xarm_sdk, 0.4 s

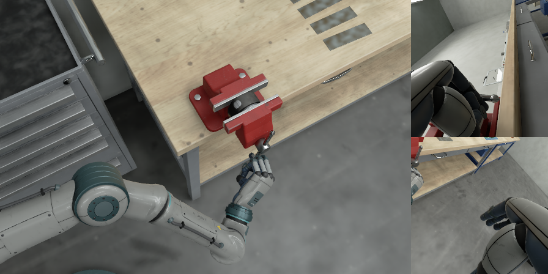R 598 -1 1162, 0 0 -100, 88 48 0, 93, tips 15 -10 122, 21 103 119, 4 105 123, -13 105 119, -28 101 98. L 673 384 894, 1 98 -18, -87 -8 -49, 0, tips 21 -45 80, 18 -46 118, 6 -36 86, -9 -31 78, -20 -32 71. Camera 500 104 1778, 7 37 -93, 98 -18 0
right.set_servo_cartesian([598.3, -0.6, 1162.2, 179.9, 0.1, 118.4])
right.set_gripper_position(850)
right.move_thumb(14.8, -9.7, 122.0)
right.move_index(21.3, 103.4, 119.1)
right.move_middle(3.9, 105.1, 122.9)
right.move_ring(-12.6, 105.4, 119.5)
right.move_little(-28.4, 101.5, 98.4)
left.set_servo_cartesian([673.1, 383.9, 893.6, -109.9, 58.5, -17.8])
left.set_gripper_position(0)
left.move_thumb(21.4, -44.8, 79.8)
left.move_index(18.4, -45.6, 117.8)
left.move_middle(6.0, -35.8, 86.4)
left.move_ring(-8.9, -31.2, 78.1)
left.move_little(-19.6, -32.3, 70.7)

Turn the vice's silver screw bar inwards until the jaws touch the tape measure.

right.set_servo_cartesian([599.2, -0.6, 1161.4, 180.0, 0.0, 118.4])
left.set_servo_cartesian([729.3, 403.5, 923.1, -110.2, 58.5, -18.5])
left.move_thumb(21.0, -44.7, 79.4)
left.move_index(17.6, -48.2, 118.2)
left.move_middle(6.2, -35.9, 86.6)
left.move_ring(-9.0, -31.1, 77.8)
left.move_little(-19.7, -32.2, 71.0)
